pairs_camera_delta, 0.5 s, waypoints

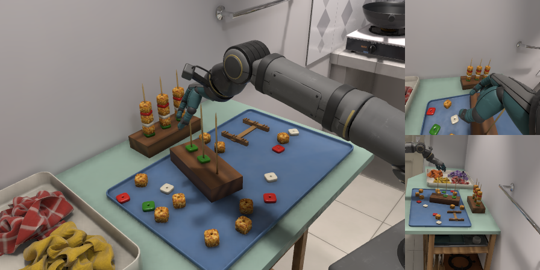R -45 -34 769, -51 77 38, -12 -50 86, 22, tips 13 15 104, 13 63 105, 6 36 61. Base. Camera 578, -5 -86 -51

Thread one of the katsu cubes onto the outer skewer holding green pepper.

position x=-25 y=+176 z=+20 rotation rx=+1.0 ry=+12.8 rz=+1.4 grip=+10 thumb thumb_x=+0 thumb_y=-7 thumb_z=+0 index index_x=+0 index_y=+7 index_z=+0 middle middle_x=+0 middle_y=+0 middle_z=+2 | base forward=+0 left=+0 turn_left=+0.0
